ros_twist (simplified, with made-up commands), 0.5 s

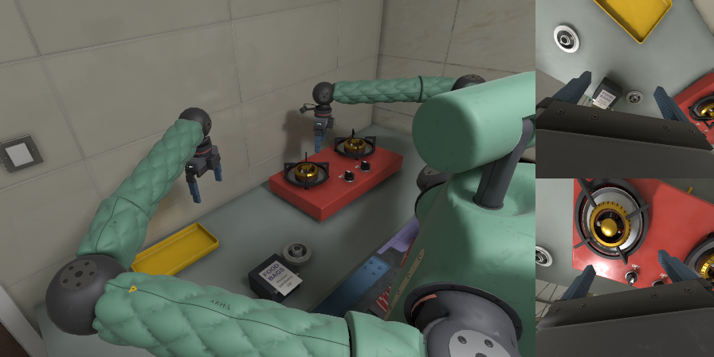R 526 -655 237, 4 6 -100, 9 -99 -6, 110. L 727 -136 317, 0 0 -100, 0 -100 0, 110. Base. Camera 193 521 863, 38 -75 -54, -91 -40 -7

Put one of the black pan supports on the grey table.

right_twist: {linear: {x: 0.042, y: -0.030, z: -0.044}, angular: {x: -0.01, y: 0.00, z: 0.13}}
right_gripper: {position: 0.110}
left_twist: {linear: {x: 0.000, y: 0.000, z: 0.000}, angular: {x: 0.00, y: 0.00, z: 0.00}}
left_gripper: {position: 0.110}
cmd_vel: {linear: {x: 0.000, y: 0.000}, angular: {z: 0.000}}
